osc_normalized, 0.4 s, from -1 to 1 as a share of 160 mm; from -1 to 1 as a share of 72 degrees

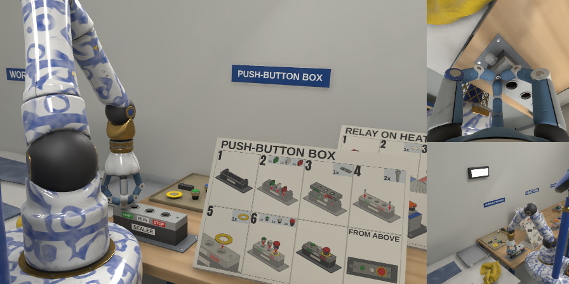R 388 75 63, -1 0 -100, 4 -100 0, 12, tips 0 -15 132, 12 7 132, -13 6 132. Base. Camera -470 -409 468, 94 26 -23, 28 -96 3

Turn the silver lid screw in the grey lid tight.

[0.000, -0.002, 0.000, 0.014, 0.001, 0.636, 0.82, 0.000, 0.000, 0.000, 0.000, 0.000, 0.000, -0.001, 0.007, 0.001, 0.000, 0.000, 0.000]
